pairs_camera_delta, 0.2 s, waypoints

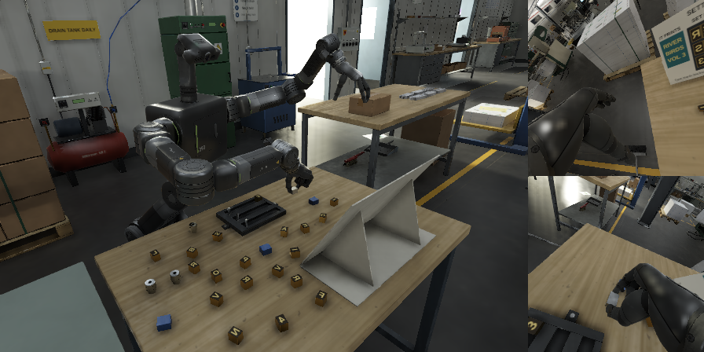R 110 43 1142, -14 78 62, 81 -27 52, 11, tips 15 29 124, 15 64 125, 7 45 63, -10 42 56, -22 41 51. L 337 -302 1221, 4 90 42, -88 -17 44, 96, tips 15 12 123, 21 -106 124, 4 -106 125, -13 -107 122, -28 -104 102. Base. Camera 612, -4 -91 -42

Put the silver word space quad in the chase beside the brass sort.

R: position x=-33 y=-1 z=+7 rotation rx=-0.3 ry=-19.7 rz=-8.6 grip=-11 thumb thumb_x=+1 thumb_y=+13 thumb_z=-4 index index_x=+2 index_y=-14 index_z=-4 middle middle_x=+0 middle_y=+0 middle_z=+0 ring ring_x=+0 ring_y=+0 ring_z=+0 little little_x=+1 little_y=-1 little_z=+1 | L: position x=+0 y=+0 z=+0 | base forward=+0 left=+0 turn_left=+0.0
